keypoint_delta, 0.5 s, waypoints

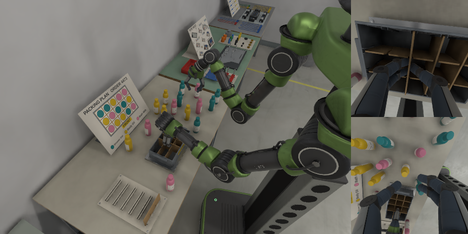R 145 770 1000, 0 100 0, 99 0 -11, 34, tips 0 -26 145, 12 25 147, -12 25 147. L 4 944 718, -4 100 -8, 42 9 90, 0, tips 0 7 145, 12 -7 147, -12 -8 146. Base. Camera 1018, 3 71 70, 100 -4 0

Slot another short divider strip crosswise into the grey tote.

R500500500496500501505500499t500500500i500501500m500501500 L500511500500500501500500501t500497499i500504499m500503499 B500500500
